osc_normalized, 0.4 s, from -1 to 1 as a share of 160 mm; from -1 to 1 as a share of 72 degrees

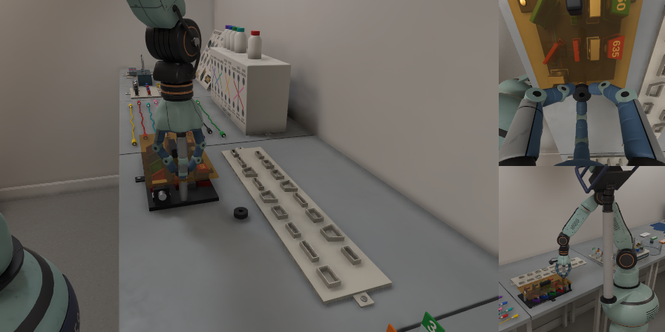R 277 229 85, -1 0 -100, 82 -57 0, 23, tips 0 -20 146, 17 10 145, -17 9 146. Base. Camera 185 -399 393, 32 84 -43, 94 -35 3

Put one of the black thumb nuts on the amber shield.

[-0.001, 0.001, -0.001, 0.000, -0.001, -0.622, 0.88, 0.000, 0.000, 0.000, 0.000, 0.000, 0.000, 0.000, 0.000, 0.000, 0.000, 0.000, 0.000]
